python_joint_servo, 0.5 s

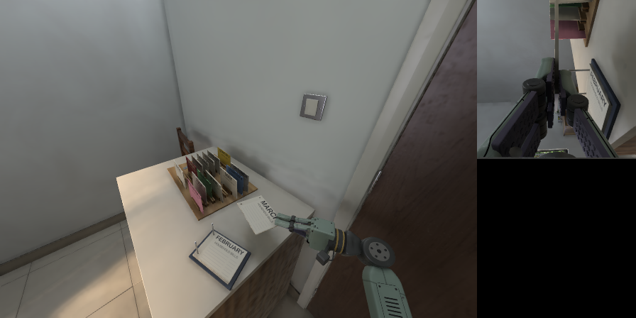R joints 98 47 -75 115 133 -77 30, 615 -50 110, 25 97 -5, -3 -4 -100, 3. Torso joints 617. Base. Camera 245 18 552, 85 17 -50, 20 -98 0
arm.servo_j([1.706, 0.818, -1.313, 2.007, 2.313, -1.340, 0.520])
arm.gripper.move(0.003)
torso.move(0.617)
base.move(0.000, 0.000, 0.000)

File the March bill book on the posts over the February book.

arm.servo_j([1.542, 0.853, -1.357, 2.088, 2.403, -1.437, 0.552])
arm.gripper.move(0.000)
